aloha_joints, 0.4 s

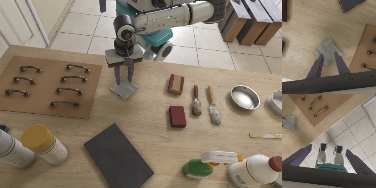R joints 136 -2 -98 70 -43 97 -107, 366 70 250, 0 0 -100, 0 -100 0, 128. L joints -36 122 36 99 114 -81 -84, 443 381 73, 1 0 -100, 94 -35 1, 41. Torso joints 229. Camera 728 748 666, -41 -37 -83, -75 65 8
[-0.622, 2.135, 0.620, 1.734, 1.996, -1.417, -1.464, 0.32, 2.380, -0.042, -1.702, 1.226, -0.755, 1.702, -1.872, 1.00, 0.229]

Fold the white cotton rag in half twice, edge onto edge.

[-0.468, 2.103, 0.542, 1.814, 2.026, -1.469, -0.935, 0.28, 2.379, -0.041, -1.702, 1.227, -0.756, 1.701, -1.873, 1.00, 0.229]
